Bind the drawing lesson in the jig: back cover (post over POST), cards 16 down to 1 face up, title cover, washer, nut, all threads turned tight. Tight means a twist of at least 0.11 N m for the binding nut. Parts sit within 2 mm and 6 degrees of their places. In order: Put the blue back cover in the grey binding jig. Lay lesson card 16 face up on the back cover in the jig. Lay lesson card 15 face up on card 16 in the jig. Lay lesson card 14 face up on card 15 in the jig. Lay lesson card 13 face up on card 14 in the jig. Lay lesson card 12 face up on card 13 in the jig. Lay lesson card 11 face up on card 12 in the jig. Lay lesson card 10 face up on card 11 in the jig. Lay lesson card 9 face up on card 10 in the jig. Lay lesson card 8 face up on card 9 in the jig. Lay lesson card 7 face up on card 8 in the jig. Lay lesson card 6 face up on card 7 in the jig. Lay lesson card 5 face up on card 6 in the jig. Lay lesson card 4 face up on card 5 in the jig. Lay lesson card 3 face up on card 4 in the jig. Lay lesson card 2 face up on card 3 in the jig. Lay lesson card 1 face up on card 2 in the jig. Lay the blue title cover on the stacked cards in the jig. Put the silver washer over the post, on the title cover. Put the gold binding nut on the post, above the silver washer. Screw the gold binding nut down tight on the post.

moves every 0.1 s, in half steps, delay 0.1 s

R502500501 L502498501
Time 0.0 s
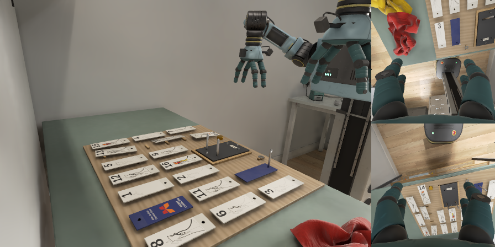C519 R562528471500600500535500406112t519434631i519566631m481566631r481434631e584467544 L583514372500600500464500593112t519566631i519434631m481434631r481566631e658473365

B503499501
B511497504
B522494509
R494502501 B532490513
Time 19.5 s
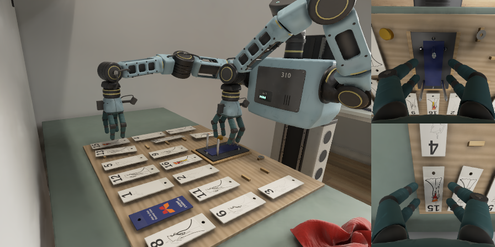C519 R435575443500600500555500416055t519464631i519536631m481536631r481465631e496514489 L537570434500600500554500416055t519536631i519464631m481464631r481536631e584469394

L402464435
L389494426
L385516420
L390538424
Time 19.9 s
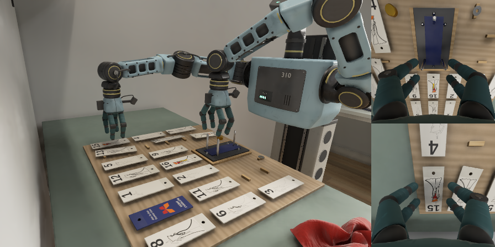C519 R435575443500600500555500416055t519464631i519536631m481536631r481465631e496514489 L524562426500600500554500416055t519536631i519464631m481464631r481536631e582472390

L400556431
L417562440
L435556453
L457542468
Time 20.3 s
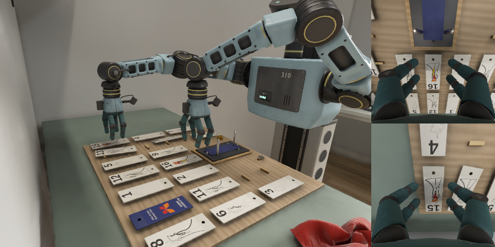C519 R435575443500600500555500416055t519464631i519536631m481536631r481465631e496514489 L508569415501600500554500416055t519536631i519464631m481464631r481536631e573483388

L475526480
L488514492
hold
hold
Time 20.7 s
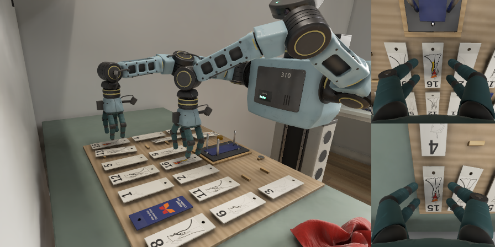C519 R435575443500600500555500416055t519464631i519536631m481536631r481465631e496514490 L502574411500600500554500416055t519536631i519464631m481464631r481536631e569489388

L501500498
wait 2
L503506499
L503516499
L501532498
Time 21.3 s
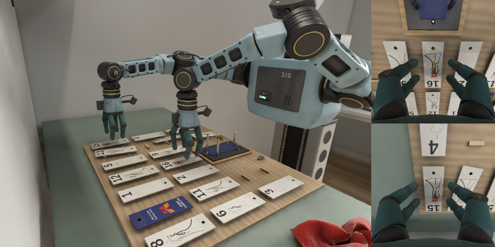C519 R435575443500600500555500416055t519464631i519536631m481536631r481465631e496514489 L501575410500600500554500416055t519536631i519464631m481464631r481536631e568489388

L500542500e484534491
L500544500e485538487
L503536499t500495500i500505500m500505500r500495500e487532486
L503524499e491522492
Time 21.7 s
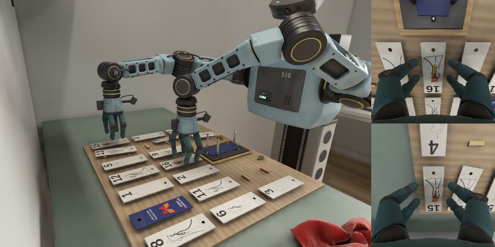C519 R435575443500600500555500416055t519464631i519536631m481536631r481465631e496514489 L501580410500600500554500416055t519536631i519464631m481464631r481536631e567492387

Lt500495500i500505500m500505500r500495500
L503506499t500495500i500505500m500505500r500495500
L503502499t500498499i500504499m500504499r500497499
Lt500495499i500509498m500508498r500492498
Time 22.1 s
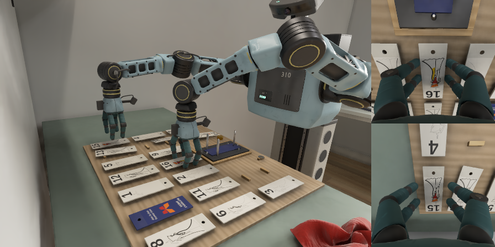C519 R435575443500600500555500416055t519464631i519536631m481536631r481465631e496514489 L501584410500600500554500416046t519530631i519469631m481469632r481531631e566495386

L503500499i500510498m500509498r500492498
L503490499
L506474499
L511448505i500508499
L523422513
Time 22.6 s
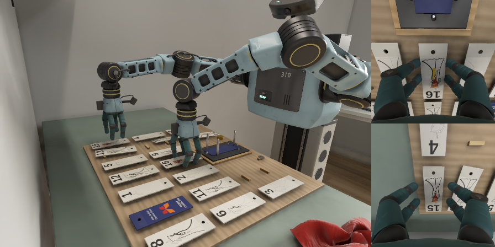C519 R435575443500600500555500416055t519464631i519536631m481536631r481465631e496514489 L501582410500600500554500416044t519530631i519470631m481470631r481530631e566494386

L543404525
L563398539
L587414553
L604438564
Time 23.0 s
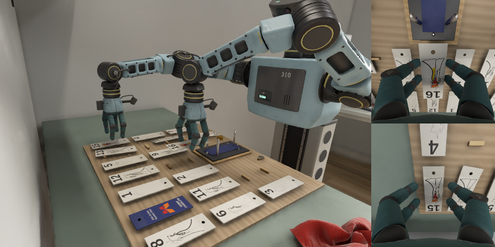C519 R435575443500600500555500416055t519464631i519536631m481536631r481465631e496514489 L507568414499600500554500416044t519530631i519470631m481470631r481530631e572485385

L617464573
L623482575
L618494572
L608500565
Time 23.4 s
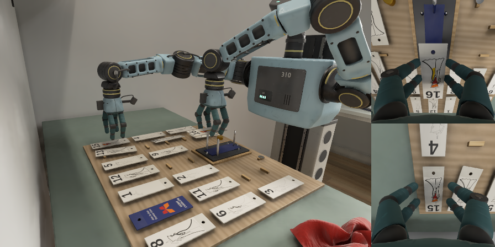C519 R435575443500600500555500416055t519464631i519536631m481536631r481465631e496514489 L524562426499600499554500416044t519530631i519470631m481470631r481530631e581474386

L584500551
L561502535e522478520
L537504521e512486521
L519508511501498498500e505490521
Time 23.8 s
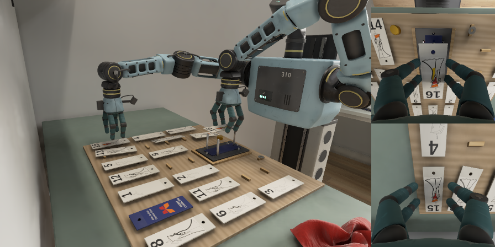C519 R435575443500600500555500416055t519464631i519536631m481536631r481465631e496514489 L537562433499600499554500416044t519530631i519470631m481470631r481530631e586468389

L509508504e500496514
L504510501
L503508499
L503506499
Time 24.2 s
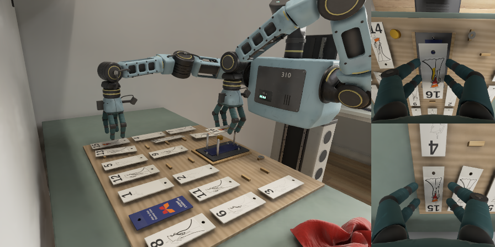C519 R435575443500600500555500416055t519464631i519536631m481536631r481465631e496514489 L538563434500600500555500416044t519530631i519470631m481470631r481530631e587467392

L503504499
hold
hold
hold
R504506501 L503502499500502500500
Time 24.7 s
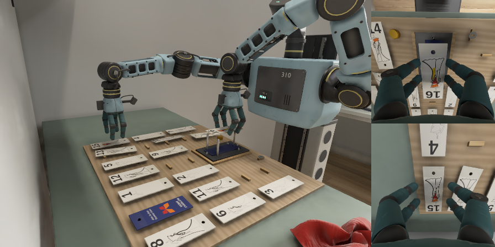C519 R435575443500600500555500416055t519464631i519536631m481536631r481465631e496514489 L538564434500600500555500416044t519530631i519470631m481470631r481530631e587467393

R504516501 L501504498
R503530499 L501508498
R503542499 L501512498
R504542498 L503516499
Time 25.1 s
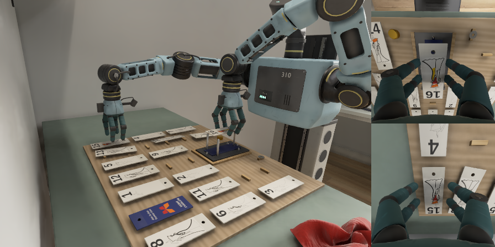C519 R435578443500600500555500416055t519464631i519536631m481536631r481465631e496515489 L538565434500600500554500416044t519530631i519470631m481470631r481530631e586467393

R504534498 L504518498
R504522501 L503514499
R504510501
L503504499
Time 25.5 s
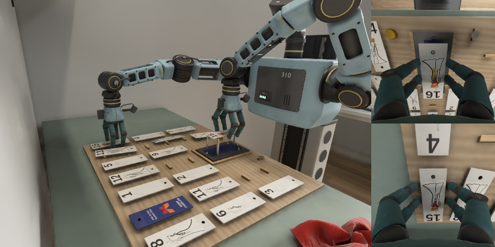C519 R435583442500600500555500416055t519464631i519536631m481536631r481465631e496518488 L538568434500600500554500416044t519530631i519470631m481470631r481530631e585468393

hold
hold
hold
R503498499500502500500t500505500i500495500m500495500r500505500 L503508499
R503500499 L503522499
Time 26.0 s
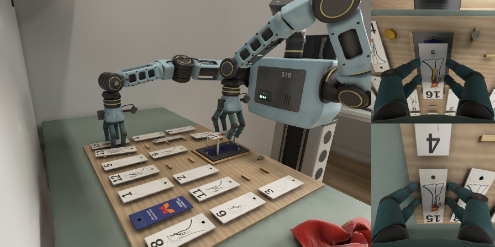C519 R435583443500600500555500416055t519464631i519536631m481536631r481465631e496518489 L538568434500600500554500416044t519530631i519470631m481470631r481530631e585468393

Rt500505500i500495500m500495500r500505500 L503544499e481510524
Rt500505500i500495500m500495500r500505500 L503562499e473512535
Rt500502500i500497500m500497500r500503500 L503562499e472514534
R504496501t500504499i500492498m500492498r500508498 L503550499t500496499i500506499m500506499r500494499e476516525
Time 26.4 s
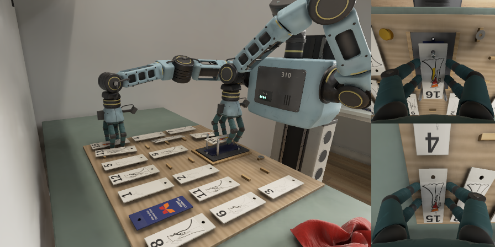C519 R435584442500600500554500416046t519469631i519531631m481531631r481469631e496519488 L538574434500600500554500416044t519530631i519470631m481470631r481530631e583469396

R504486501t500505499i500491498m500491498r500508498 L503534499t500499500i500502500m500502500r500498500e484512513
R510472500 Lt500501500i500499500m500499500r500501500e489510505
R531452497m500493499 Lt500503500i500497500m500497500r500503500
R561440496 Lt500505500i500495500m500495500r500505500
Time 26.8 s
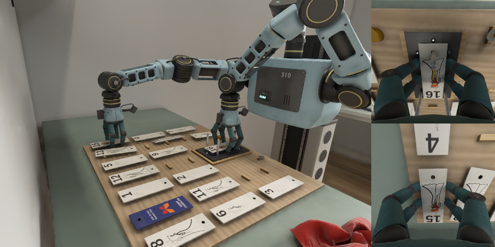C519 R435582442500600500554500416044t519470631i519530631m481530631r481470631e496518488 L538580434500600500554500416046t519531631i519469631m481469631r481531631e580471399

R598442492 L503490499
R628450491 L503476499
R648458490e508434581 L503452499
R656462489 L502428497
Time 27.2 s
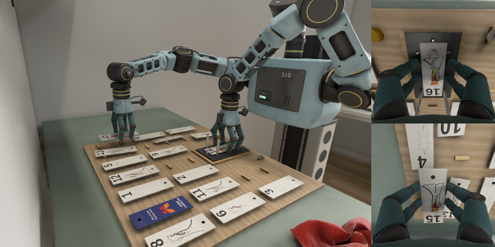C519 R446574441499600500554500416044t519470631i519530631m481530631r481470631e495508500 L538580434500600500554500416054t519535631i519465631m481465631r481535631e580471399

R661466489 L509410484
R661466489 L517404465500502500500t500501500
R661468489 L531426434500508500500
R659466488 L543456406501518498500
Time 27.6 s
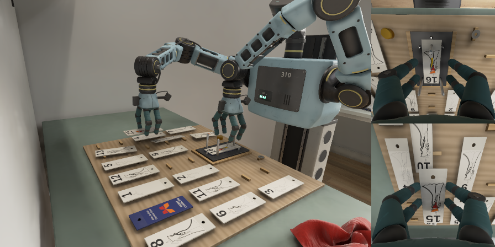C519 R470569440499600500554500416044t519470631i519530631m481530631r481470631e497499510 L539567432500600500554500416055t519535631i519464631m481465631r481536631e587466394

R657468487 L552480385501530498500
R657470487 L556494376500542500500
R659478488 L558500377498550499500e579526389
R661484489e518462474 L556502383498552499500e577550378
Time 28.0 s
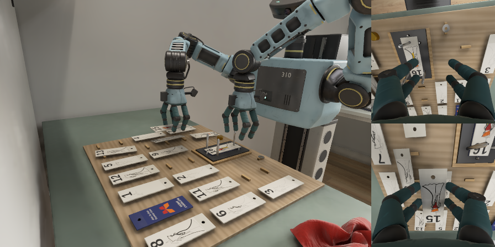C519 R494564438499600500554500416044t519470631i519530631m481530631r481470631e499494513 L545562417499600501543501410056t519536631i519464631m481464631r481536631e599465380

R661490489 L548502399498554499500e567570378
R659496488 L537502418498554499500e555580389
R652498488e537444443 L527502443498554499500e537580411
R638500491e565414438 L517502465497554501500e522566437
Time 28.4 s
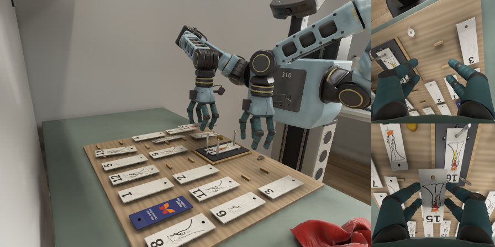C519 R518562436499600500554500416044t519470631i519530631m481530631r481470631e502488508 L553562400500600501516501401056t519536631i519464631m481464631r481536631e611473362

R608500495e576410446 L510502482497554501500
R577502497e569426460 L506500492497554501500
R546504500e546456476 L504500498498554499500
R522508500e525480485 L500500500498554499500
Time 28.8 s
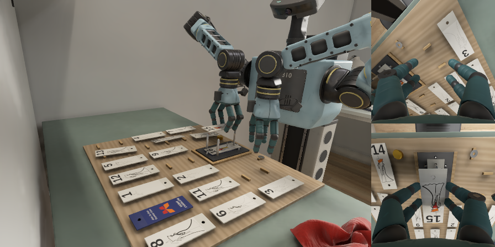C519 R536562434499600500554501416044t519470631i519530631m481530631r481470631e512475500 L555562396500600501487501401056t519536631i519464631m481464631r481536631e614482354

R509510501e510492490 L499500502500554500500
R503510502 L499500502500552500500
R502506501 L501500503499544502500
R502504501 L503500502499536502500
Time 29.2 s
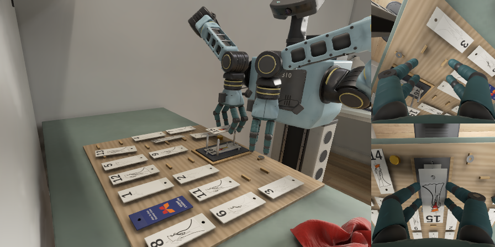C519 R539563434500600500554500416044t519470631i519530631m481530631r481470631e516473498 L555562395500600501459501409056t519536631i519464631m481464631r481536631e614484352

R502504501
L501498503500512500500
hold
hold
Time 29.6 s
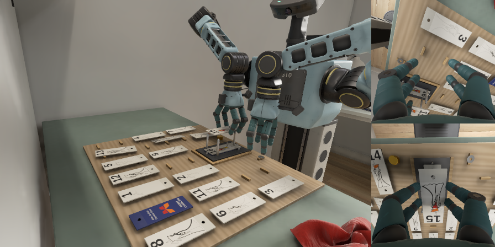C519 R539564434500600500554500416044t519470631i519530631m481530631r481470631e515473497 L555562395500600500445500416056t519536631i519464631m481464631r481536631e614485352

R501500503
hold
hold
L502500501
hold
R499500502 L501500503
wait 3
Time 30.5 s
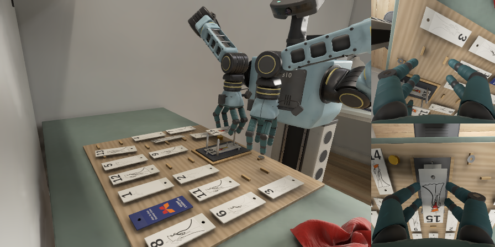C519 R539564434500600500554500416044t519470631i519530631m481530631r481470631e515473497 L555562396500600500445500417056t519536631i519464631m481464631r481536631e613485352

hold
R499502502
R498504503
R498508503
R499512502
R501516503e505500489
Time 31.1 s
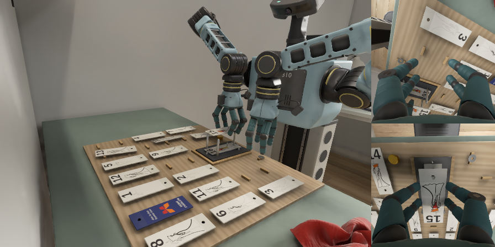C519 R538565434500600500554500416044t519470631i519530631m481530631r481470631e515473497 L554562396500600500445500417056t519536631i519464631m481464631r481536631e613485352

R501518503e506498487
R501514503
hold
hold
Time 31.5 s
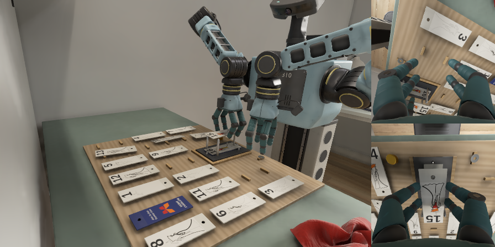C519 R538567434500600500554500416044t519470631i519530631m481530631r481470631e516473496 L554562396500600500445500417056t519536631i519464631m481464631r481536631e613485352

hold
R502500501
hold
R502502501 L502500501500502500500
R502510501 L502500501500508500500
R502522501e510496482 L502500501500516500500
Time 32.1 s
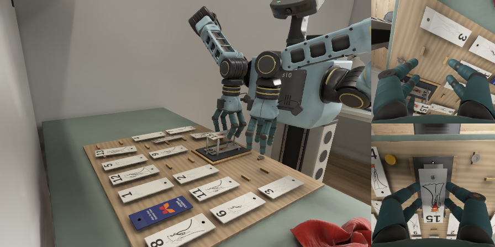C519 R538568434500600500554500416044t519470631i519530631m481530631r481470631e516473495 L555562396500600500444500417056t519536631i519464631m481464631r481536631e613485352

R503544499e518494466 L501498503500528500500
R502560501e526494452 L501498503500540500500
R502560501e524496451 L502498501500546500500
R501550503e520498460 L502500501500548500500
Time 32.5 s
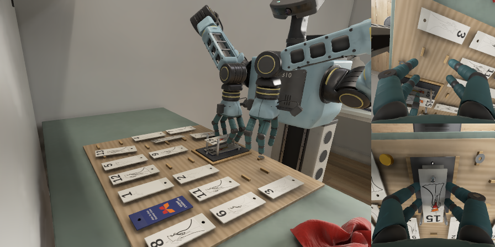C519 R538574434500600500554500416044t519470631i519530631m481530631r481470631e518472491 L555562396500600500435500424056t519536631i519464631m481464631r481536631e613486351

R501530503 L502500501500536500500e495532482
Le492556473
Le489574466
Le487582466
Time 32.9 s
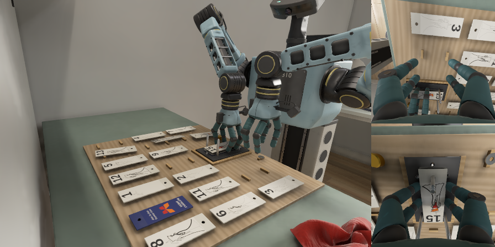C519 R538580434500600500554500416044t519470631i519530631m481530631r481470631e520472486 L555562396500600500420501440056t519536631i519464631m481464631r481536631e612490349

R502500501 Le486584471
Rt500504499i500495499m500494499r500505499 L502500501499502502500e484582477
R502502501t500501500i500498500m500498500r500502500 L502500501499514502500e487570484
R502502501t500499500i500501500m500501500r500499500 L502500501499530502500
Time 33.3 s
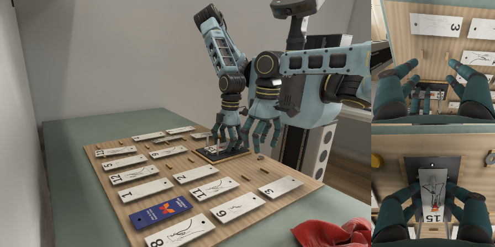C519 R538580434500600500554500416044t519470631i519530631m481530631r481470631e521472486 L555562396500600500419500441056t519536631i519464631m481464631r481536631e611502344

Rt500497500i500503500m500503500r500497500 L501500503500542500500
Rt500495500i500505500m500505500r500495500 L501498503500548500500
R501488503 L501498503500550500500
R501472503 L501498503500550500500
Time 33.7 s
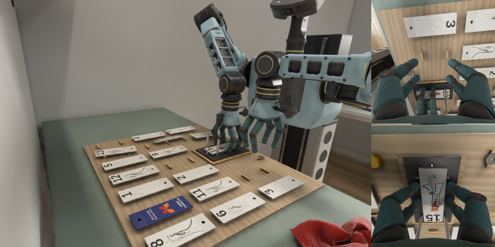C519 R538580434500600500554500416050t519467631i519533631m481533631r481467631e521472486 L555562396500600500410500457056t519536631i519464631m481464631r481536631e610508343

R501442503 L502500501500550500500
R498416503 L501500503500550500500
R472406510 L495498511500550500500
R440412520 L489498524500552500500
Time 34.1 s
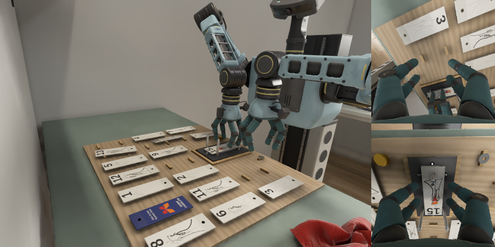C519 R538574434500600500554500416055t519464631i519536631m481535631r481465631e521470491 L555562396500600501402500482056t519536631i519464631m481464631r481536631e609509343

R403438528 L474498548500552500500
R377466537 L460500572499552502500
R361488540 L447500595499550502500
R353500544 L436500611499550502500e381484564
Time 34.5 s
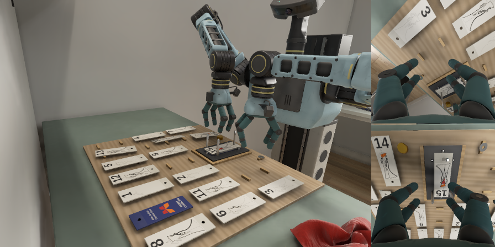C519 R527562437500600499554499416055t519464631i519536631m481536631r481464631e517470504 L551562401500600500401500510056t519536631i519464631m481464631r481536631e602509345

R353506544e448558561 L433498622500550500500
R351510543501498503500e438578562 L430498626500550500500
R351516543e435596559 L431500628502550501500
R350518545e440602551 L429500628501552503500
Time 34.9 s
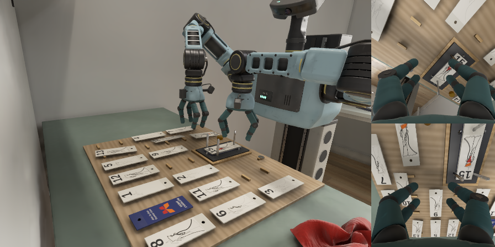C519 R504562443501600499554499416055t519464631i519536631m481536631r481464631e509478514 L541562418501600500407501537056t519536631i519464631m481464631r481536631e584507355

R350520545e449602542 L429500628499552504500
R350518545e458594529 L431502628497552505500
R352520546e468576512 L439514628495550507500
R352520546 L449530627495548507500
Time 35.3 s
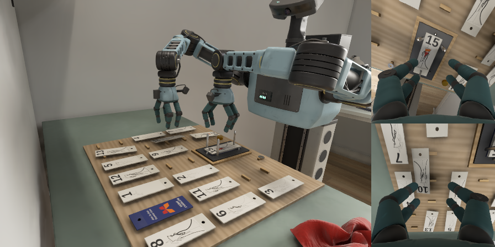C519 R481565449501600499555499417055t519464631i519536631m481536631r481464631e501493521 L529562438500600498421501561056t519536631i519464631m481464631r481536631e568507373

R356520544 L460548621496542509500
R361518540 L470560613496534509500
R378514535 L480558596495522511500
R400512528 L487550576496512509500
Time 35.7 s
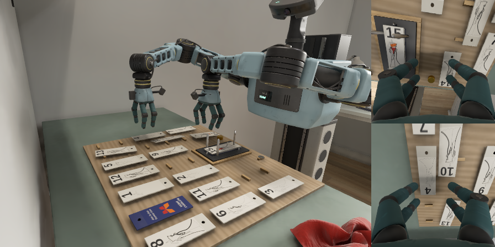C519 R458568455501600499555499416055t519464631i519536631m481536631r481464631e497501520 L522568457497600496437501578056t519536631i519464631m481464631r481536631e559509391

R430508520 L492534553
R458504512 L497522532
R479502505
R492500502 L501504506501500503500
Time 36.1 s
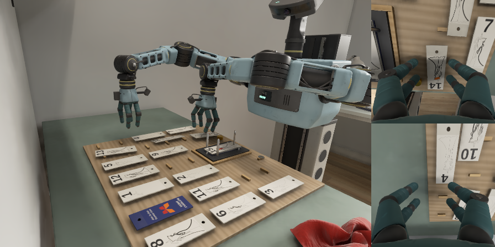C519 R445569459501600499555499416055t519464631i519536631m481536631r481464631e496504515 L519575467493600494442501581056t519536631i519464631m481464631r481536631e557512402

hold
hold
hold
hold
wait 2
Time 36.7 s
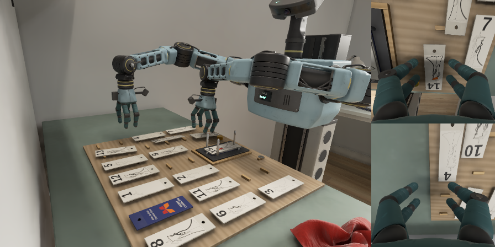C519 R443570459500600500555500416055t519464631i519536631m481536631r481464631e496505515 L519575468492600494442500581056t519536631i519464631m481464631r481536631e557512403

R504498498 L504498498
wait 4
L500506500
L500514500
L499528502
L499538502
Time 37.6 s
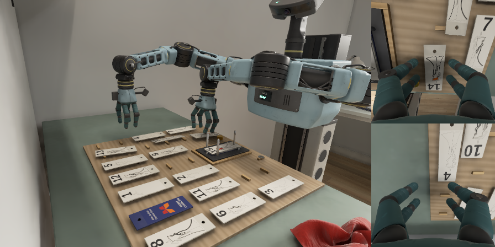C519 R443570459500600500555500416055t519464631i519536631m481536631r481464631e496505515 L519576468492600494442500581056t519536631i519464631m481464631r481536631e557513403

L499538502
L500530500t500495500i500505500m500505500r500495500
L501520498
L503512499t500495500i500505500m500505500r500495500
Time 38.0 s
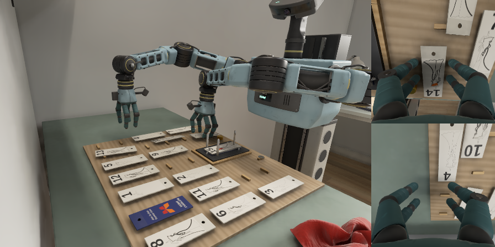C519 R443570459500600500555500416055t519464631i519536631m481536631r481464631e496505515 L519582468492600494442500581055t519535631i519465631m481465631r481535631e557515403

Lt500495500i500505500m500505500r500495500
Lt500499500i500502500m500502500r500499500
Lt500497500i500507499m500507499r500493499
L503500499t500495499i500509498m500509498r500491498
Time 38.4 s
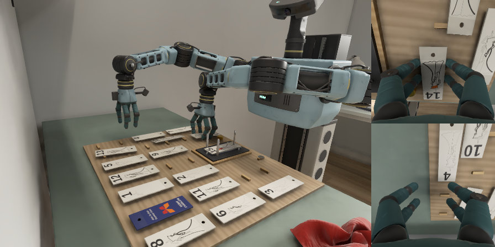C519 R443570459500600500555500416055t519464631i519536631m481536631r481464631e496505515 L519583468492600494442500581046t519531631i519469631m481469631r481531631e557516403

L501494498501500498500t500494499i500509498m500510498r500490498
L502484497503500495500
L501468496506500492500
L502456494510500490500
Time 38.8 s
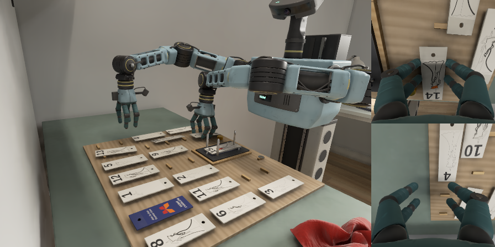C519 R443570459500600500555500416055t519464631i519536631m481536631r481464631e496505515 L518582468494600495442500581044t519530631i519470631m481470631r481530631e557516403

L503456495508500488500
L503462495507500490500
hold
hold
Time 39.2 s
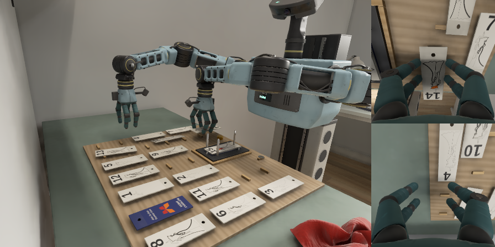C519 R443570459500600500555500416055t519464631i519536631m481536631r481464631e496505515 L519576467499600499442500581044t519530631i519470631m481470631r481530631e557515401

L503494499
hold
hold
hold
L504496498500488500500
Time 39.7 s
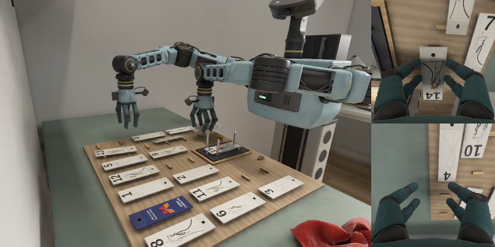C519 R443570459500600500555500416055t519464631i519536631m481536631r481464631e496505515 L519575467500600500442500581044t519530631i519470631m481470631r481530631e557514401

L504494498500472500500
L506488495502450501500
L507480493502430501500
L508472488500412500500
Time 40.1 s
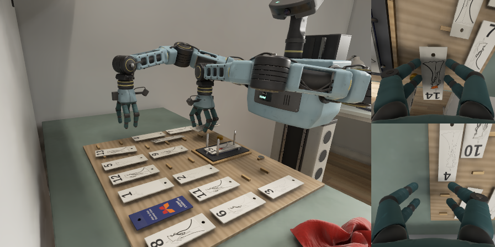C519 R443570459500600500555500416055t519464631i519536631m481536631r481464631e496505515 L519574467500600500429500571044t519530631i519470631m481470631r481530631e557514401

L512464486500402500500
L514458480500394500500
L518452474500392500500
L524454465500390500500
